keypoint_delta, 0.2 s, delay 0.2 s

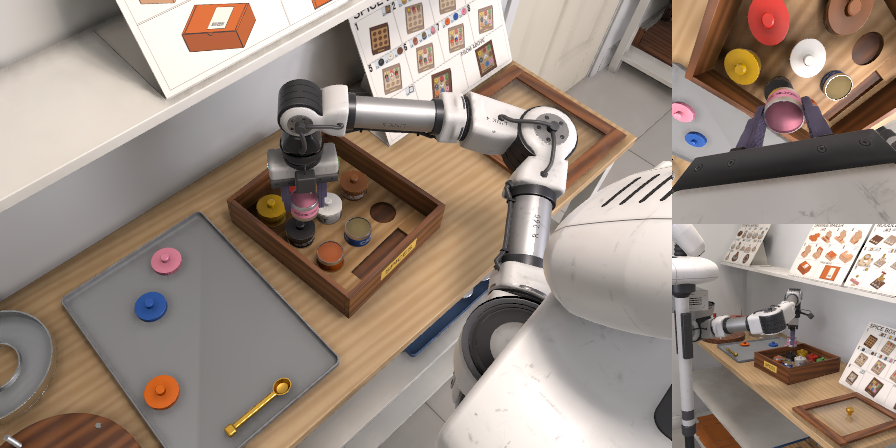R -51 844 644, -1 100 -1, 99 1 16, 48. Base. Camera 967, 1 82 58, 100 -1 0

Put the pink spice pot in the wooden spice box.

R598502535509501506490501494 B500500500
